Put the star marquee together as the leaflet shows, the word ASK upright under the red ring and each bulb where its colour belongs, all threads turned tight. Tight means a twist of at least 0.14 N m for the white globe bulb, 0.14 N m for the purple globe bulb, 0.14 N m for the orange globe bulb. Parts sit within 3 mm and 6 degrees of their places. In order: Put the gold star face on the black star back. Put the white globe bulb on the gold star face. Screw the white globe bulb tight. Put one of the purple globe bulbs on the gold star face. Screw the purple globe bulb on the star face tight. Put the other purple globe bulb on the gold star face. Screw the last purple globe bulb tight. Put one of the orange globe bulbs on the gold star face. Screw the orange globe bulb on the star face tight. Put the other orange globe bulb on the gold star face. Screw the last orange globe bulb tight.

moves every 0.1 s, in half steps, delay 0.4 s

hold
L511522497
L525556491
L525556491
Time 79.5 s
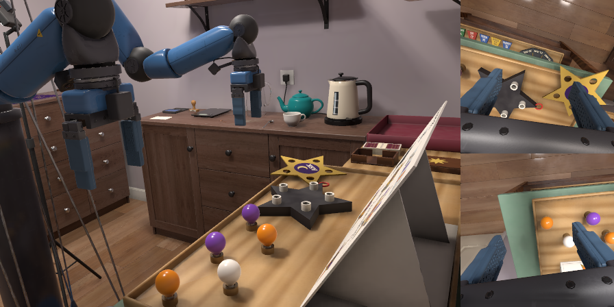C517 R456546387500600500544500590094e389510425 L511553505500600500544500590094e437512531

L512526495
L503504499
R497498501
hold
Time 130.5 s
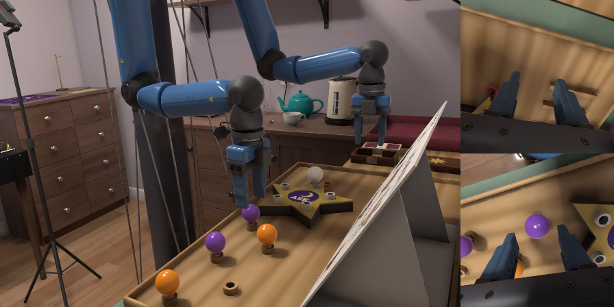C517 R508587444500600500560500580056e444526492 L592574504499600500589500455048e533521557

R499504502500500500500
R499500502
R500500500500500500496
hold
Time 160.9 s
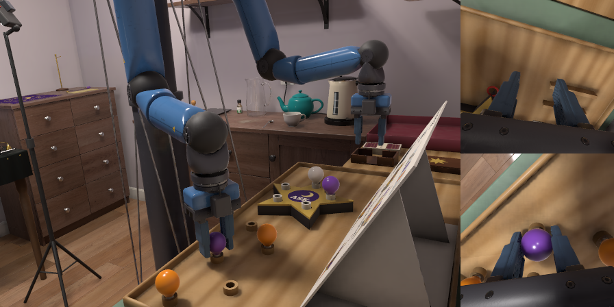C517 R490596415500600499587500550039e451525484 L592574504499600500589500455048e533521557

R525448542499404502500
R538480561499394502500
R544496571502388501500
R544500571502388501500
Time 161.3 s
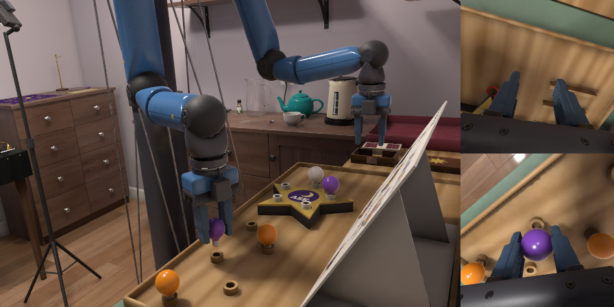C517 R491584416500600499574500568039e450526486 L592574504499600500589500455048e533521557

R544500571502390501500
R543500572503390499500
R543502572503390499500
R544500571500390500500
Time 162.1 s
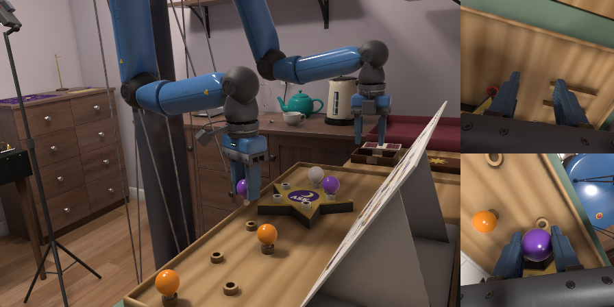C517 R509580445499600499426500567039e444525492 L592574504499600500589500455048e533521557

R546500572503388499500
R546500572502388501500
R545502573502390501500
R543504570503396499500
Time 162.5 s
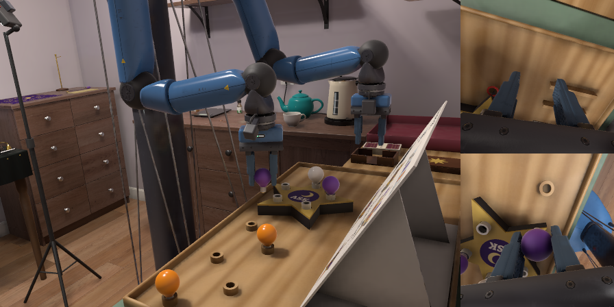C517 R518580461499600499401499489039e445526490 L592574504499600500589500455048e533521557

R531512548503426499500
R518520525500460500500
R506516510500482500500
R501506503
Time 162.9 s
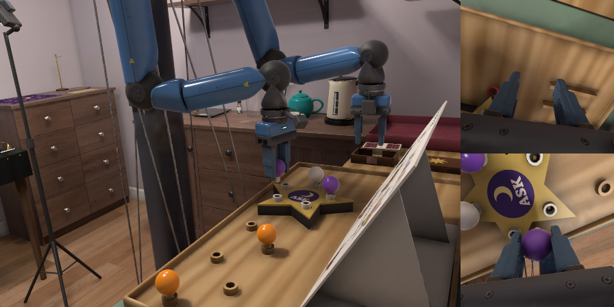C517 R528581477499600499442499418039e450526489 L592574504499600500589500455048e533521557

hold
hold
hold
R501502503501500498500
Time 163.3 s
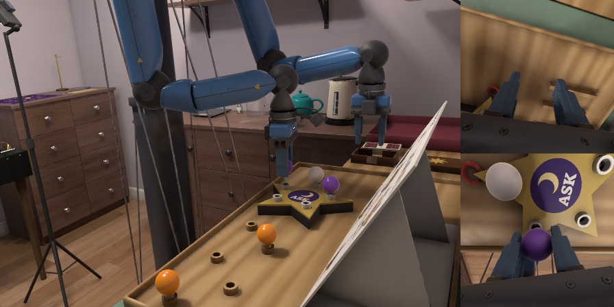C517 R532584482499600499468499405039e452526489 L592574504499600500589500455048e533521557

R503506504
R501510503
R500512500
R500514500
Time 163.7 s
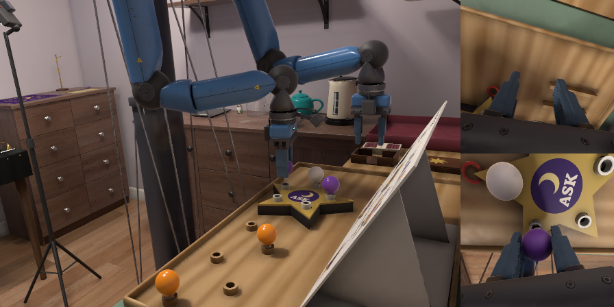C517 R532584482500600499468500405039e452526489 L592574504499600500589500455048e533521557

R500514500502508501500
R500508500502550501500
R502502501500594500500
R502502501500614500500
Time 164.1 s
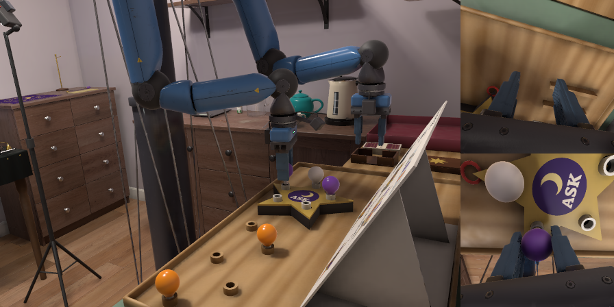C517 R532587483500600500468500405039e452526489 L592574504499600500589500455048e533521557

R500502500500618500500
R500502500500620500500
R500502500500618500500
R500502500500618500500
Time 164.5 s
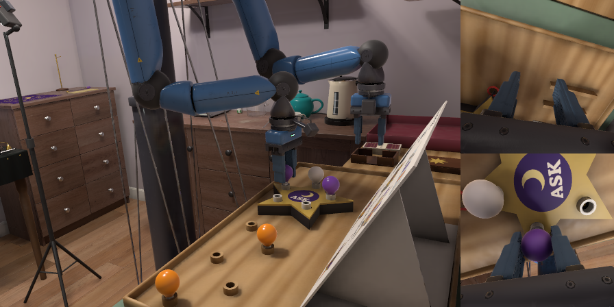C517 R532588483500600500421500439039e452525489 L592574504499600500589500455048e533520557

R500502500500618500500
R500502500500618500500
R500502500500618500500
R500502500500618500500
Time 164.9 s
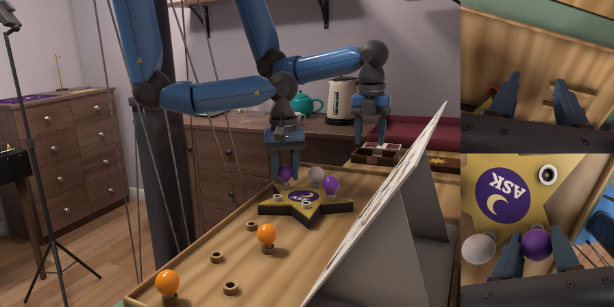C517 R532588483500600500403500524039e452526489 L592574504499600500589500455048e533521557

R500502500500618500500
R500502500500618500500
R500502500500620500500
R500502500500618500500
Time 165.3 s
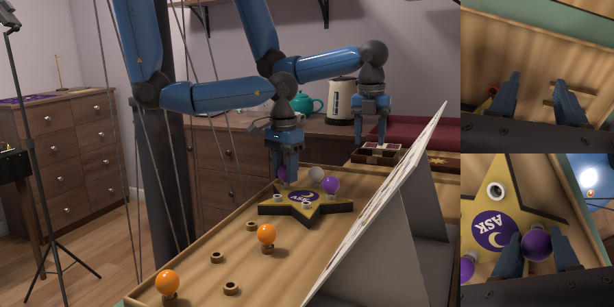C517 R532588483500600500458500591039e452526489 L592574504499600500589500455048e533521557

R500502500500618500500
R500502500500618500500
R500502500501618498500
R500502500501620498500
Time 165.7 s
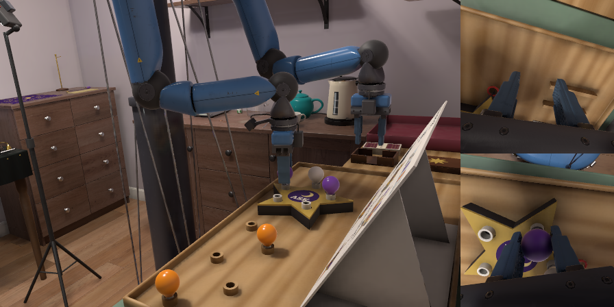C517 R532588483500600500545500589039e452526489 L592574504499600500589500455048e533521557

R500502500502618501500
R500502500502618501500
R500502500500620500500
R502502501500618500500
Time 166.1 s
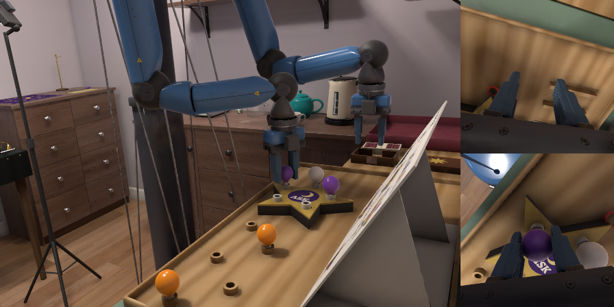C517 R532588482500600500598500520039e452526489 L592574504499600500589500455048e533521557

R502502501500618500500
R502502501500618500500
R502502501500610500500
R502502501500568500500
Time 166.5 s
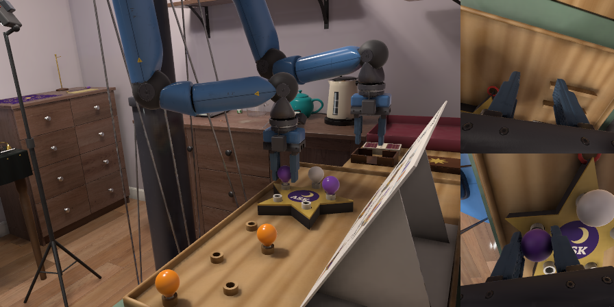C517 R532588482500600500577500436039e452526489 L592574504499600500589500455048e533521557

R502502501500524500500
hold
hold
R502502501500500500510
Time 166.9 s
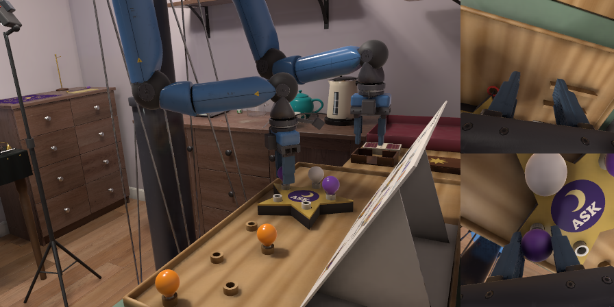C517 R532588483500600500515500401039e452526489 L592574504499600500589500455048e533521557

hold
hold
hold
R500498500500492500500
R498498499500450500500
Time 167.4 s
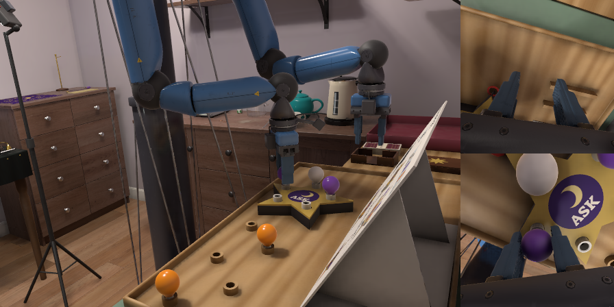C517 R532588483500600500512500401042e452526489 L592574504499600500589500455048e533521557

R498498499500406500500
R500500500500386500500
R500500500500382500500
R500498500500382500500
